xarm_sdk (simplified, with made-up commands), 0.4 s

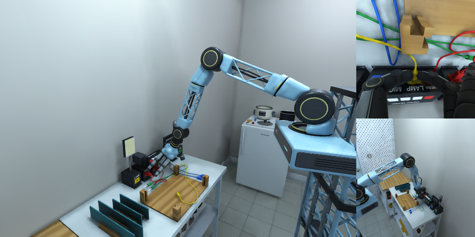R 798 -150 44, 43 -1 -90, 24 97 10, 6, tips 0 -17 158, 30 124 157, 0 12 161, -30 126 156. Camera 382 921 710, 27 -92 -28, -96 -29 1
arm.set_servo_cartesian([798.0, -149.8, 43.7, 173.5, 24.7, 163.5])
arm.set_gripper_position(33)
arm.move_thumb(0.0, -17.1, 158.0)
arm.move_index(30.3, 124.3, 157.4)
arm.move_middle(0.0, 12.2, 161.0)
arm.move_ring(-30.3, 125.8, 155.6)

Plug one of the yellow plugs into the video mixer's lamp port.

arm.set_servo_cartesian([802.2, -151.4, 44.2, 173.5, 24.7, 165.1])
arm.set_gripper_position(0)
arm.move_thumb(0.0, -6.9, 151.2)
arm.move_index(30.3, 126.7, 155.6)
arm.move_middle(0.0, -4.7, 150.0)
arm.move_ring(-30.3, 125.5, 156.1)
